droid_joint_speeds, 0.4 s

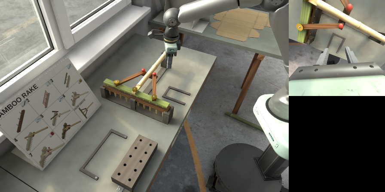R joints 41 31 25 85 -14 66 -10, 557 -224 219, 0 -1 -100, -6 -100 1, 50. Torso joints 475. Camera 743 625 878, -6 -69 -72, -100 8 0

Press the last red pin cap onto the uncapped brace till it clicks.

[0.01, -0.02, 0.00, 0.02, 0.01, 0.00, 0.00, 0.54, 0.000]
